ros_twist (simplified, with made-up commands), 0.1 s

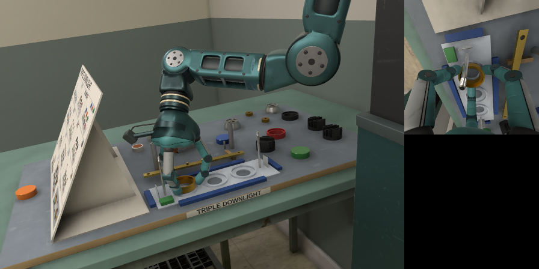R 228 304 861, 0 -1 -100, 80 -60 1, 47, tips 0 -32 152, 27 16 152, -27 16 152. Base. Camera -434 426 1219, 90 -24 -36, -30 -95 -11

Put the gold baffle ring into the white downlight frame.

twist: {linear: {x: 0.000, y: 0.001, z: -0.010}, angular: {x: 0.00, y: 0.00, z: 0.00}}
gripper: {position: 0.032}
thumb: {thumb_x: 0.000, thumb_y: 0.000, thumb_z: 0.000}
index: {index_x: 0.000, index_y: 0.000, index_z: 0.000}
middle: {middle_x: 0.000, middle_y: 0.000, middle_z: 0.000}
cmd_vel: {linear: {x: 0.000, y: 0.000}, angular: {z: 0.00}}
